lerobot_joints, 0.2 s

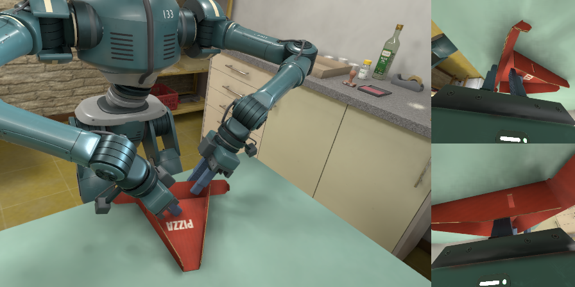R joints 80 42 -99 96 -71 47 -52, 460 -66 17, -2 60 -80, -100 -6 -2, 0. L joints 87 29 -103 97 -72 54 -48, 424 2 38, -14 -48 -87, 96 -28 0, 27. Torso joints 376. Base. Camera 880 -305 466, -69 53 -49, 54 83 13
{"right_j1.pos": 79.7, "right_j2.pos": 41.6, "right_j3.pos": -99.3, "right_j4.pos": 96.1, "right_j5.pos": -71.1, "right_j6.pos": 47.3, "right_j7.pos": -51.5, "right_grip.pos": 0, "left_j1.pos": 86.8, "left_j2.pos": 29.5, "left_j3.pos": -102.9, "left_j4.pos": 96.9, "left_j5.pos": -72.0, "left_j6.pos": 53.9, "left_j7.pos": -48.0, "left_grip.pos": 24, "t1.pos": 376.1, "forward.pos": 0.0, "left.pos": 0.0, "turn_left.pos": 0.0}

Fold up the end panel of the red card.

{"right_j1.pos": 79.0, "right_j2.pos": 40.9, "right_j3.pos": -100.0, "right_j4.pos": 95.4, "right_j5.pos": -71.6, "right_j6.pos": 47.2, "right_j7.pos": -51.8, "right_grip.pos": 0, "left_j1.pos": 86.7, "left_j2.pos": 29.0, "left_j3.pos": -102.7, "left_j4.pos": 95.7, "left_j5.pos": -71.9, "left_j6.pos": 54.2, "left_j7.pos": -48.6, "left_grip.pos": 24, "t1.pos": 375.2, "forward.pos": 0.1, "left.pos": 0.0, "turn_left.pos": 0.0}
